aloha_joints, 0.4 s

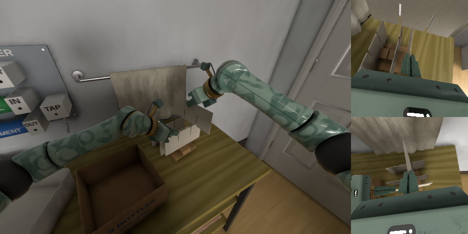R joints 95 23 -62 80 90 -80 -145, 706 -50 250, 55 47 -69, 64 -77 -1, 2. L joints 82 31 -69 98 -136 59 0, 639 13 152, 51 -61 -60, -77 -64 -1, 2. Torso joints 208. Base. Head 1 33. Camera 215 2 501, 84 2 -54, 2 -100 0
[1.432, 0.534, -1.196, 1.715, -2.382, 1.026, -0.005, 0.02, 1.659, 0.407, -1.074, 1.401, 1.569, -1.389, -2.530, 0.02, 0.208, 0.000, 0.000, 0.000, 0.019, 0.573]

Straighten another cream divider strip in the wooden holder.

[1.420, 0.529, -1.231, 1.792, -2.468, 1.023, 0.100, 0.00, 1.647, 0.407, -1.075, 1.400, 1.558, -1.378, -2.537, 0.00, 0.208, 0.000, 0.000, 0.000, 0.018, 0.575]
